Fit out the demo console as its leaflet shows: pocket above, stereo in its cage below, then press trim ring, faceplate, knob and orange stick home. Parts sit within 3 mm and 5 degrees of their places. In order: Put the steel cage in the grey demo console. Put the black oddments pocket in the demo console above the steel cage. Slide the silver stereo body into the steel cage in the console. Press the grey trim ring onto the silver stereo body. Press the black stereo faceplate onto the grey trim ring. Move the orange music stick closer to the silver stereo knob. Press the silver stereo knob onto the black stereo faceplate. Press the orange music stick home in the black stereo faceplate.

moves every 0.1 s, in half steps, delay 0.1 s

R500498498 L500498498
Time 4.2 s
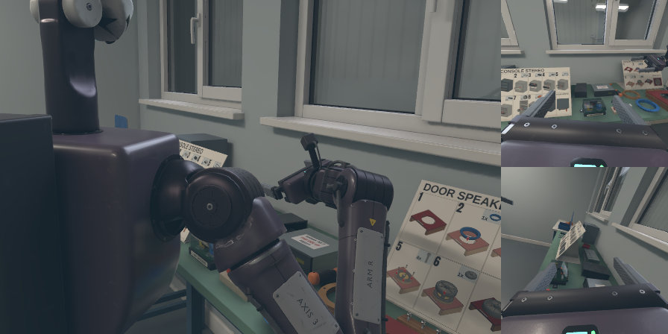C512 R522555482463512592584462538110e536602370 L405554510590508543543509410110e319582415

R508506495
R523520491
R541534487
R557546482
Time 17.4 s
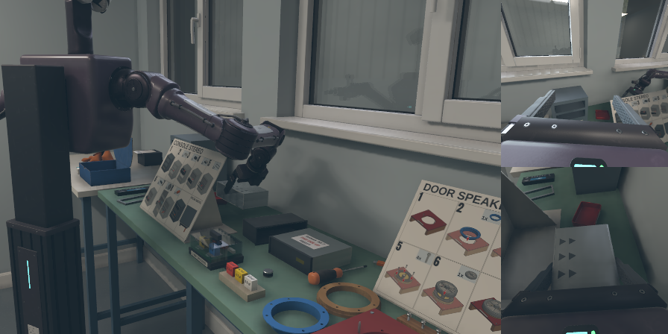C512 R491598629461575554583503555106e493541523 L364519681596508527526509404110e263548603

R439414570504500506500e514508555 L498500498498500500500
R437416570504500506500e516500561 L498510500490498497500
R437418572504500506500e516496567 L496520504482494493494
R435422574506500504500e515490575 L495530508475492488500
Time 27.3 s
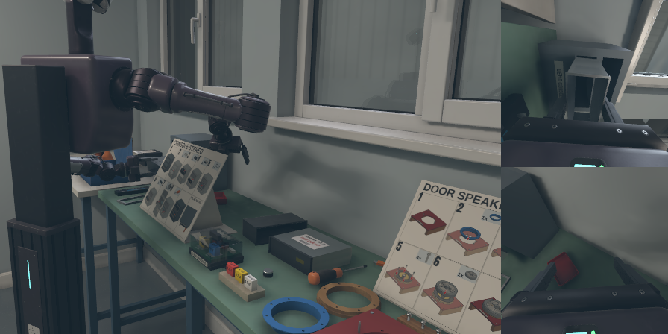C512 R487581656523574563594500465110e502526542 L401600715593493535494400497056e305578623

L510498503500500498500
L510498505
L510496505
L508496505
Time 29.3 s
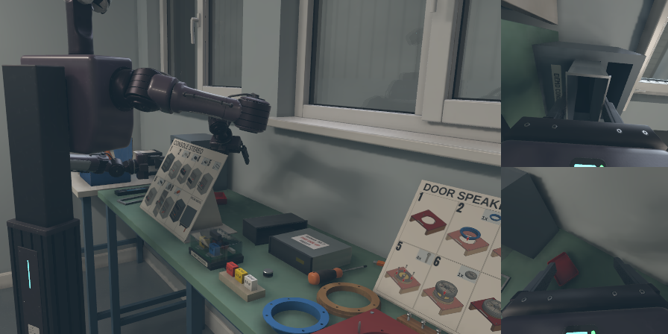C512 R487581656523574563594500465110e502526543 L410599720592500539500400500056e311578627

L521496511
L521498511500500500500
L521498511
L519498511
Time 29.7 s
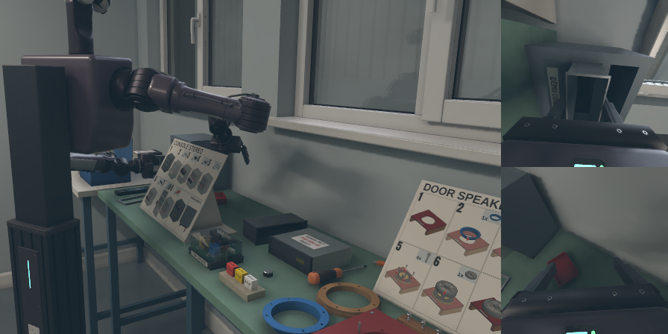C512 R487581656523574563594500465110e502526542 L415599723592500539500400500056e315578630

L512498507
hold
L500498498
hold
L498498498500500500514
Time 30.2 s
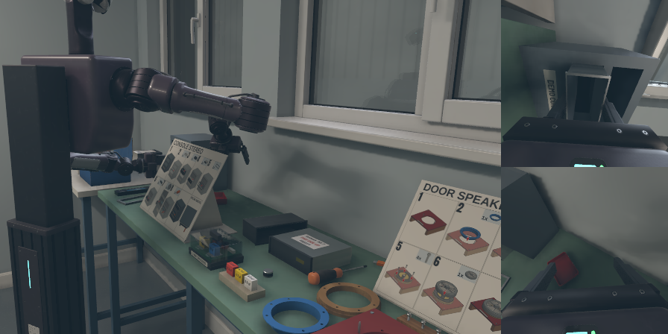C512 R487581656523574563594500465110e502526542 L417599724592500539500400500056e317577632

L498498498500502500510
hold
hold
hold
hold
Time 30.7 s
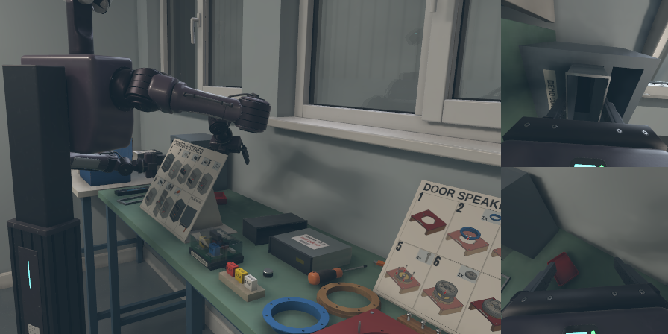C512 R487581656523574563594500465110e502526542 L417599724592500539500400500067e317577632

hold
L487498491e501504490
L471498482e487508479
L462498471500498500500e474508470
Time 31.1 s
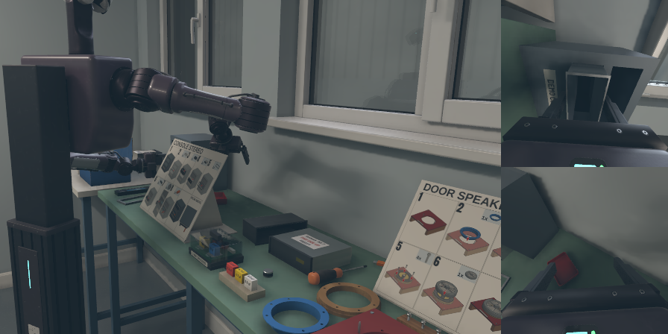C512 R487582656523574563594500465110e502526542 L415599723592500539500400500066e315578630

L460496467500496498500
L480498463500490498500
L506500464500482500500
L518498467500480500500
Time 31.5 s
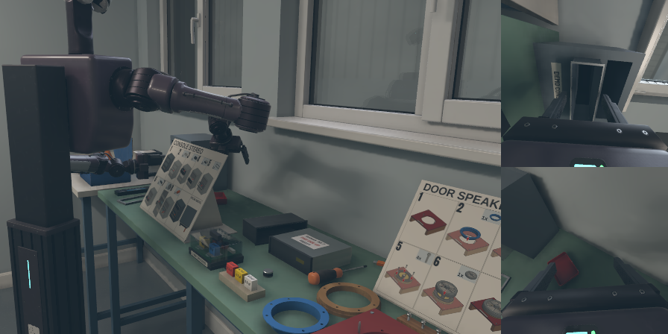C512 R487581656524574563594500465110e502526542 L410599716590500544500400500066e311582618

L516498473500482498500
L507498482
L501498492500496500500
hold
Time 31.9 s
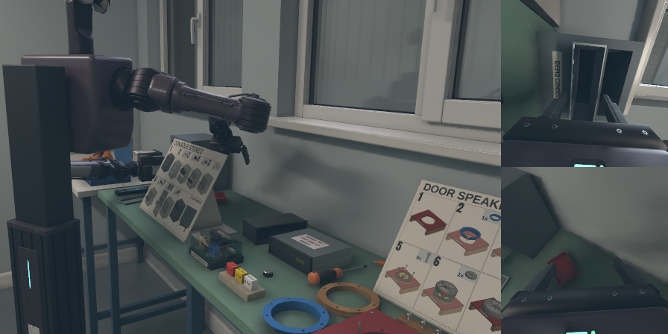C512 R487582655523574563594500465110e502526542 L413599711585500553500400500066e314584610

L498498500500500498480
hold
hold
hold
